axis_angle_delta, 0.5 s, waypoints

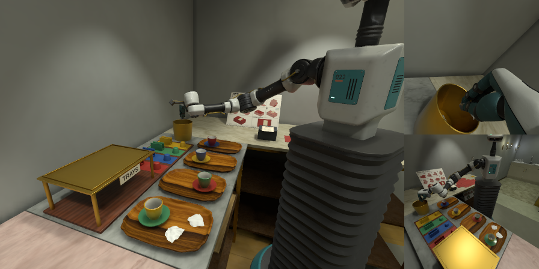R 325 -774 169, -12 -41 -90, -19 -88 43, 0, tips 18 42 125, 25 51 126, 6 46 125, -10 43 56, -22 42 51. Base. Camera 819 286 445, -49 -81 -32, -86 51 2

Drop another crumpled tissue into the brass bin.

position: -1.7 -3.5 -4.0; rotation: -0.23 -0.12 -0.97 7.7; gripper: 0.0; thumb: 0.3 4.1 -2.6; index: -0.7 -2.1 -1.1; middle: -0.3 -1.8 -1.3; ring: 0.0 0.0 0.0; little: 0.1 -0.1 0.0
base: 0.0 0.0 0.0
